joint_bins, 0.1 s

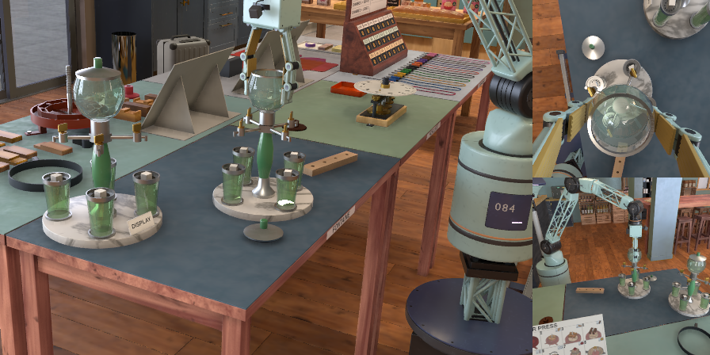R joints 59 33 79 0 68 -25, 467 -717 297, 0 0 -100, -56 -83 0, 106. Torso joints 18. Camera 2210 -547 738, -93 -9 -36, -11 99 5

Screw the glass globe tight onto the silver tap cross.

128 128 128 128 128 158 151 128
